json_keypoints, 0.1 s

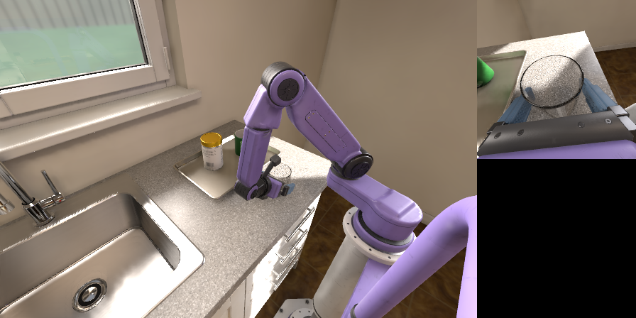R 311 -2 951, 8 -86 -50, -100 -10 1, 94. Camera 40 477 1441, 56 -58 -60, -72 -69 0
{"arm": {"points": [301.0, 101.8, 1011.3, 367.3, 3.9, 950.7, 253.8, -7.0, 951.3]}}

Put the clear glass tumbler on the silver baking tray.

{"arm": {"points": [300.9, 102.1, 1011.4, 355.3, 3.0, 950.9, 265.7, -5.5, 951.4]}}
